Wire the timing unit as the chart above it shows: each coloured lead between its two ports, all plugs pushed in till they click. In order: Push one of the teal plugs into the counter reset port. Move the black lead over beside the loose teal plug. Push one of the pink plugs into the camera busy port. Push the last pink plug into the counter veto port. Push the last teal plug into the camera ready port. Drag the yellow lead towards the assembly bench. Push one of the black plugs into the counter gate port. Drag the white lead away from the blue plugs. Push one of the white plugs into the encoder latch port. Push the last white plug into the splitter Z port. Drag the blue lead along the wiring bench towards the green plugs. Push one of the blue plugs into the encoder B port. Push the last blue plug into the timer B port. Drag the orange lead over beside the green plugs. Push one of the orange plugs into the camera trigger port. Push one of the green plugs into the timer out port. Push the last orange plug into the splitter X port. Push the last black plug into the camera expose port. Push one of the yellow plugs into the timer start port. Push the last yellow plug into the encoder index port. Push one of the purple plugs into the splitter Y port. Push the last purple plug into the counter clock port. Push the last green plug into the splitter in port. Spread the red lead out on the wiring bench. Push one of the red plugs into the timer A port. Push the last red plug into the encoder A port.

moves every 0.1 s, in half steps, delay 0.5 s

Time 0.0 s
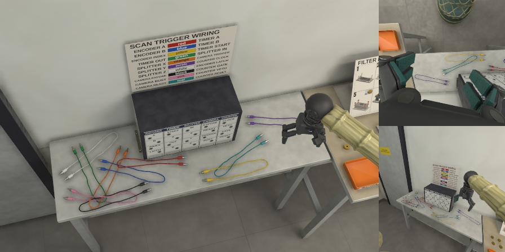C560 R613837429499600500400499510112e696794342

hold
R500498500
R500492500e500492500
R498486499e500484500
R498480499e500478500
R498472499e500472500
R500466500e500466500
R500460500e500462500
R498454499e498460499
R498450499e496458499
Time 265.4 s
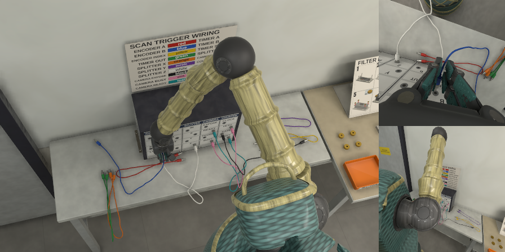C560 R485890438499600505403500476011e538725433

R498498508
R496500511
R495500517
R495500517
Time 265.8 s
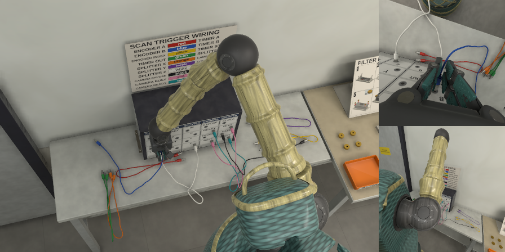C560 R483890440499600502402499478011e541727437

R495500517
R495500517
R496502513504500501500
hold
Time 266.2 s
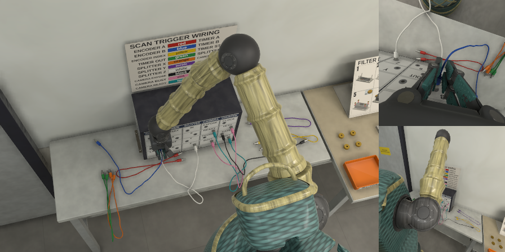C560 R483890442499600502402500478011e542728439

hold
hold
R498500506
R499500504502500501510
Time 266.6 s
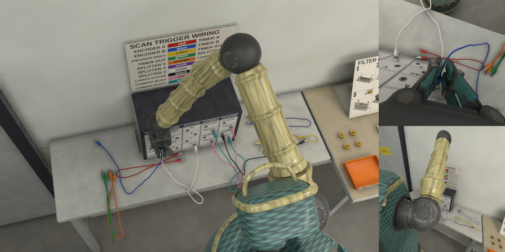C560 R482890443499600502403500478011e542729439

hold
hold
R500500500502500501500
R499498498
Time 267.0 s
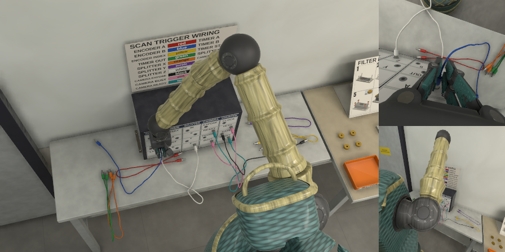C560 R482890443499600503403500478011e542729439

R500492492
R502482488e513488498
R504468480
R498458472
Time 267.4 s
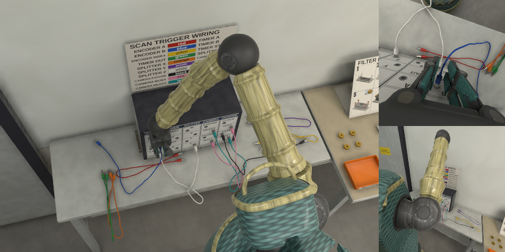C560 R482890444499600503402499478022e541728438

R469448463500496500500
R436448462500492500513e500488487
R404470479499482498500
R387496501499472498500
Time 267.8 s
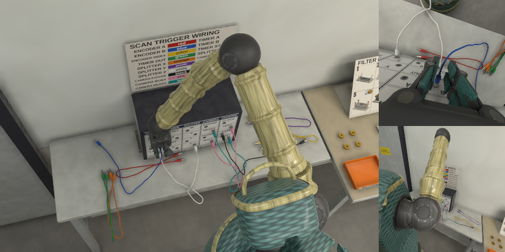C560 R483886441498600504403499478022e543725436

R380514524498468499500e456572541
R383522540498466501500
R394528553498466501500
R403534565500468500500e460594542
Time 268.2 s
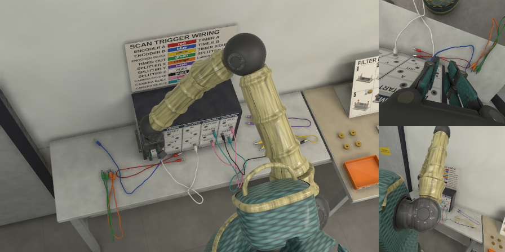C560 R473877434498600504404499473028e544721433

R409544571500470500500e461600540
R415554574499472502500e460602534
R423566573499474502500e457606525
R433576568501478502500e457610518
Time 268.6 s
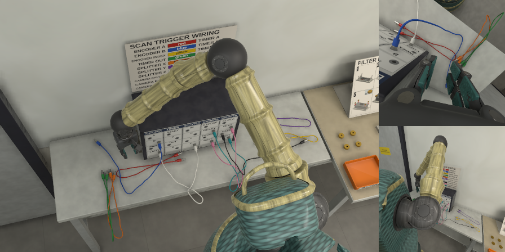C560 R447880440499600502413500450035e535736440

R446588555501486502500e457606510
R461596540e460594500
R478582523e471570498
R493560510e484546499
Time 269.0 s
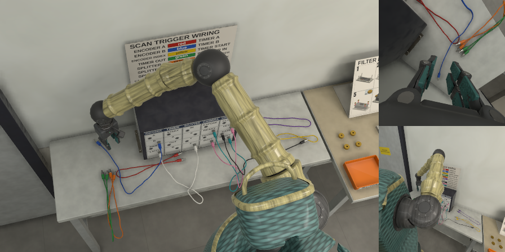C560 R426892458500600500428500430035e523764450

R499532504e490524499
R500512500e498506499
hold
hold
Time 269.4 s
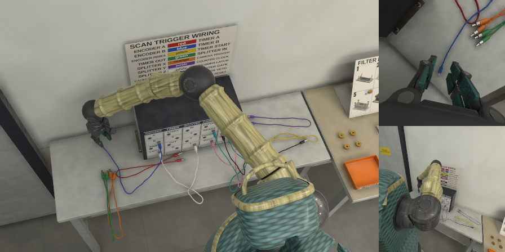C560 R417911467500600500433500426035e515785451

hold
R495518496500502500490
R490538493500506500500
R491542495
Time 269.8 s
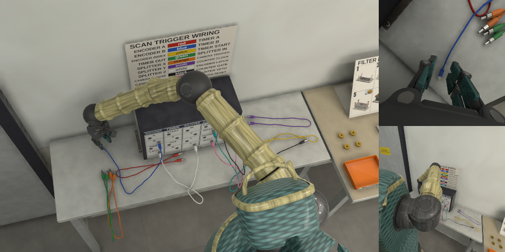C560 R416915467499600501433500426035e514788451

R496532499
R500524500502500501500
R500516500
R501510498
R501506498500500500476
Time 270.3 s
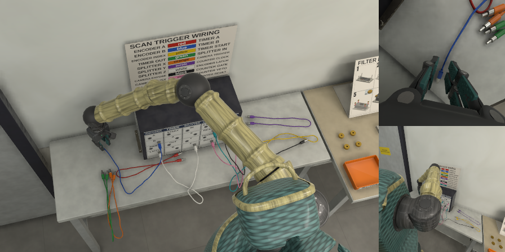C560 R415920466499600501431500428025e511793450

hold
hold
hold
hold
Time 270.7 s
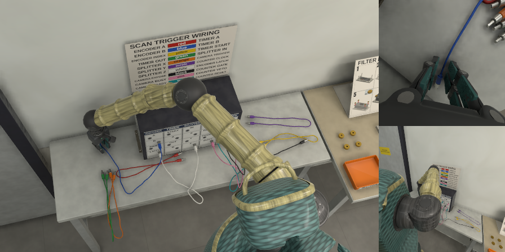C560 R415925467499600501431500428025e510795449

R502496501
R502484501e507490504
R500462500e511476505
R503442497e515458505
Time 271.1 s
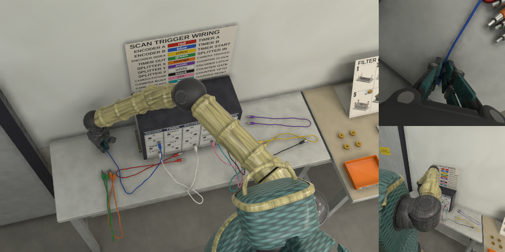C560 R415925466499600501431500428011e510795449

R509414490e520434504
R520396481e530412503
R537390469500502500500e543396503
R553398456498506499500e551392499
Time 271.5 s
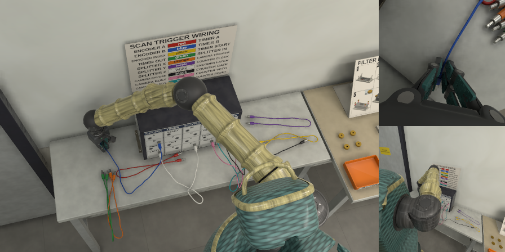C560 R415923466499600501431500428011e510794449

R570412442499510498500e552392493
R582428435499514498500
R587442433499518498500
R594452432499520498500e551406476
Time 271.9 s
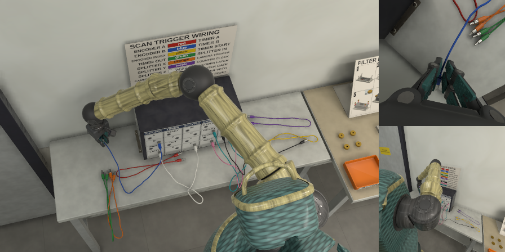C560 R420901462498600502430500428011e518774450

R602462433498520499500e554414475
R609472437498522499500e551418470
R613482445499524498500e545426468
R615492452499524498500e542434467
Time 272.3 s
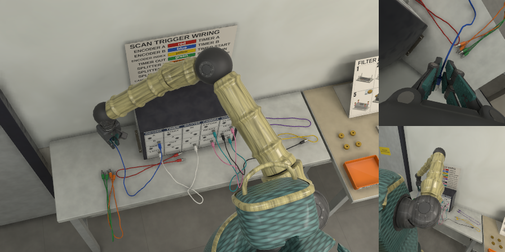C560 R437884449498600502423500436011e529749447

R619508461499524498500e533444466
R621522472501524498500e521454465
R617540486501524498500
R609556500501522498500
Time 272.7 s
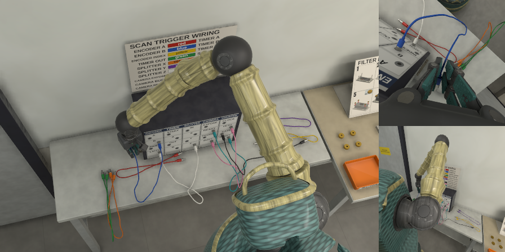C560 R460878435498600503414499449011e540730440

R593576516501518498500
R575588529501514498500
R548596540500508500500
R528596544
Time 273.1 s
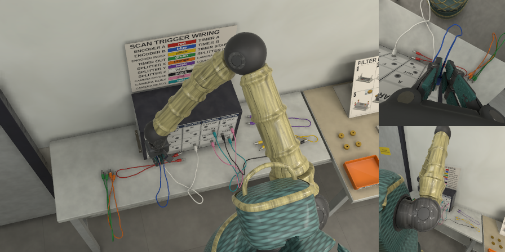C560 R486883429498600503406499466011e544720431

R511576539
R500550527
R497524516
R498506506e503510511
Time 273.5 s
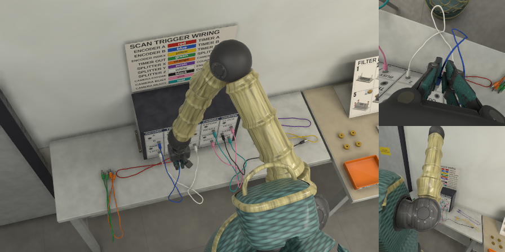C560 R502899434499600503403500476011e535724429

Re510502509
Re503500503
R498500499e500500500
Re500500500
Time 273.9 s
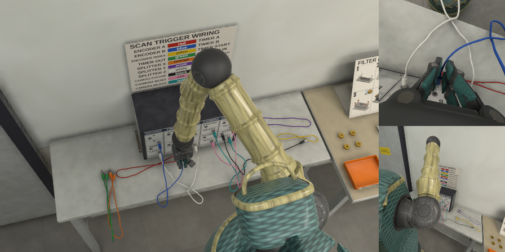C560 R504914442499600503403500477011e522738433

Re500500500
Re500500500
hold
R494500505498502499500
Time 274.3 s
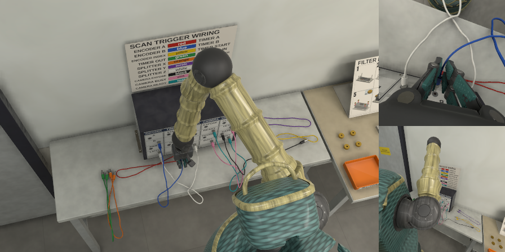C560 R504914442499600503403500476011e523738434

R491498510496504499500
R496498513
R498500514
R495500511
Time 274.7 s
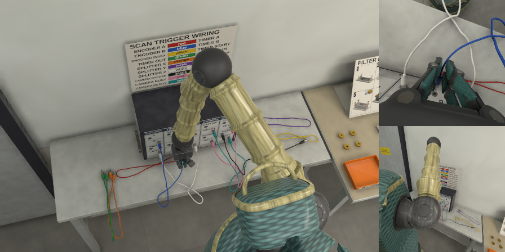C560 R504914442499600503403500476011e523738434

R495498509
R497500511
R497500518
R495500517
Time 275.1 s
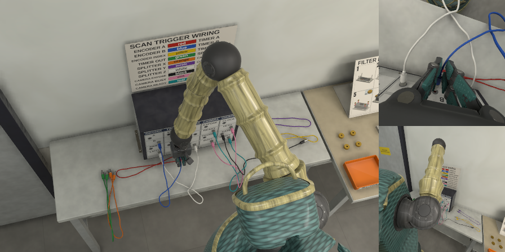C560 R503914445499600501402500478011e531740442

R495500517
R495502517504500501500
R496502513506500502500
hold
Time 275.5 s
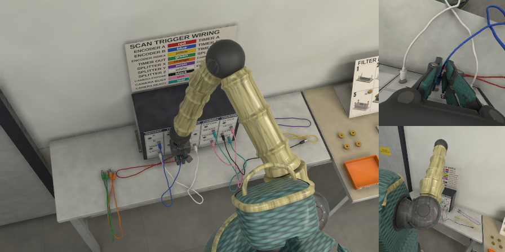C560 R502914447500600501402500478011e534741444

hold
R498500508
R499500504504500501510
hold
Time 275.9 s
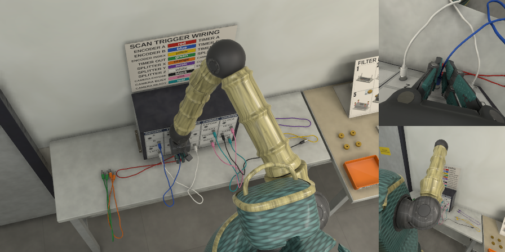C560 R502914448500600502402500478011e534741444

hold
hold
hold
R502492494e515496507
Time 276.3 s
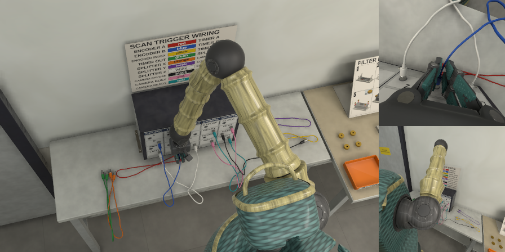C560 R502914448499600503403499478016e532741443

R502482488e522486505
R504470480e517474491
R504458472e518462481
R498436460e529446473
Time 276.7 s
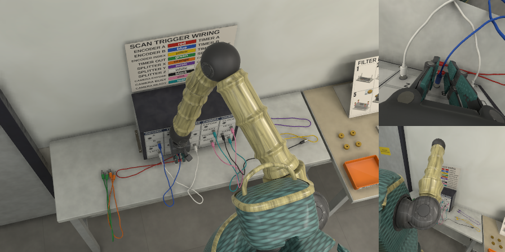C560 R502914449499600504403500478022e530740441

R489420447500500500513
R473414439502500501500
R452420437506498500500
R428436440508496500500e484454430
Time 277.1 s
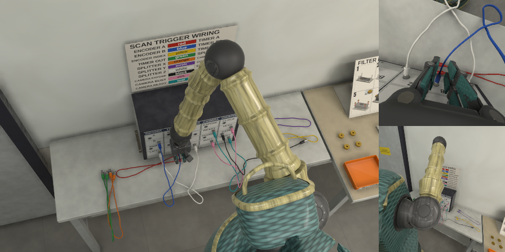C560 R502908445499600504402500478022e534735438

R411454443508496502500e467474436
R400474451510498503500e448492438
R394490455510498503500e433506438
R392504457508498502500e424520439
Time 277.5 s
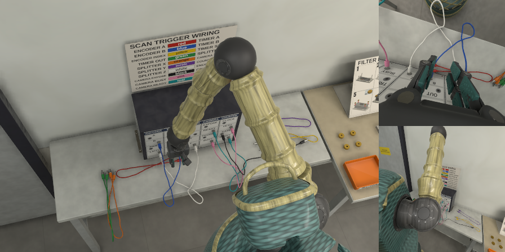C560 R496890432498600507403500477035e537719425

R389516458508498502500e420530440
R393530459510498503500e416540441
R399542461509496505500e421554457
R404554465507496504500e434570497
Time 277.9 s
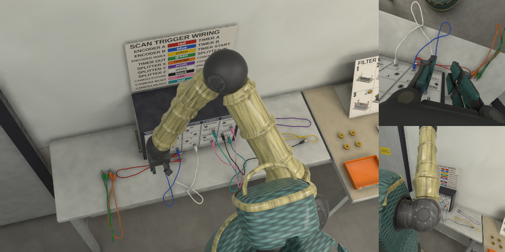C560 R475883421497599514403500475035e526717411

R411566469505498504500e445588536
R429580478503500503500e453600557
R450588485e462604564
R472574489e475588555
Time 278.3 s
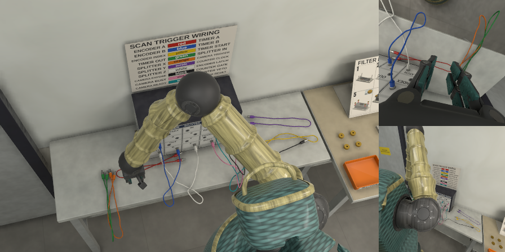C560 R454888413496598520403501474035e512722401

R489554495501498502500e489564543
R500530500e499538531
R501512502e505520525
Re504508514
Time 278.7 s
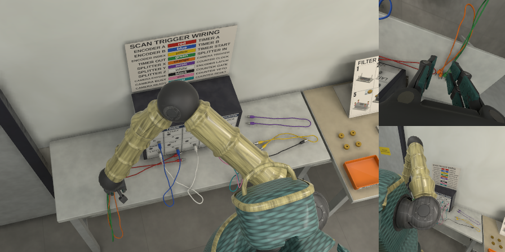C560 R437903406495597523404501473035e500741407

hold
hold
R499518498500502500484e492516500
R495536496e490540514
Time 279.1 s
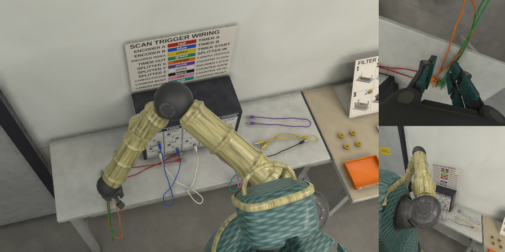C560 R434914405494597523404501473035e497757419

R497540497e496550528
R498534501e497538522
R500526500e494524506
R502518499e494516500
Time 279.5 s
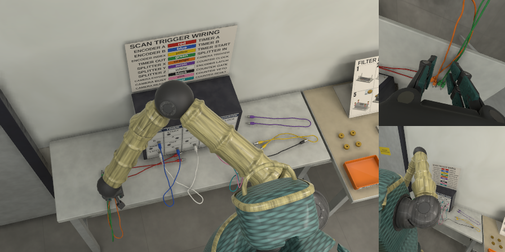C560 R434915405494597523404500473035e496759419

R501510498e496508499
R500504500499500502482e498504499
hold
hold
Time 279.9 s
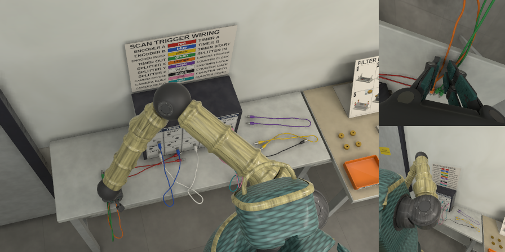C560 R433922405494597523404501473019e495766423

hold
hold
R498492499
R500480500
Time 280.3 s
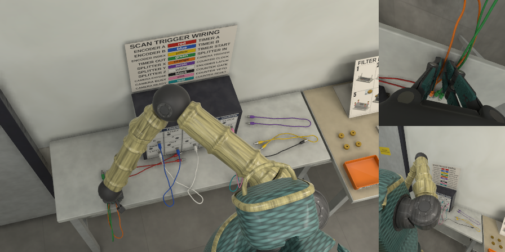C560 R433924405494597523404500474003e495768423

R502466494
R504452489e515464498
R507434485e523452499
R507418483e532440499
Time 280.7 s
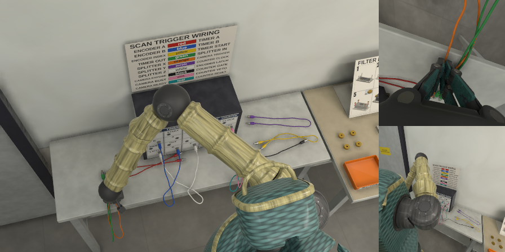C560 R433924405493597523404500473003e495768423

R504410487e535438500
R502408494501502498500e540442506
R495414515e545452516
R488424538e546466527
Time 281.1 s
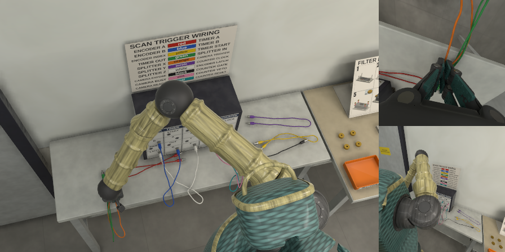C560 R434913403493597523404499473003e498759423

R479442563e541484536
R474462578e534502540
R469480587e526516539
R469490589e520524537
